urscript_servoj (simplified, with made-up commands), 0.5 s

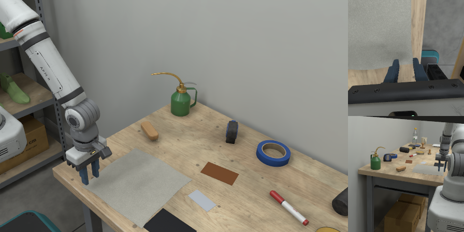R joints 75 29 116 0 35 10, 180 -455 40, 0 0 -100, -100 -9 0, 30. Torso joints 545. Camera -229 -1118 781, 63 54 -57, 67 -74 4
servoj([1.3111, 0.5125, 2.0193, -0.0030, 0.6158, 0.1758])
rq_move(186)
set_torso([0.545])

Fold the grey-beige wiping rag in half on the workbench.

servoj([1.3017, 0.5672, 2.0293, -0.0033, 0.5512, 0.1857])
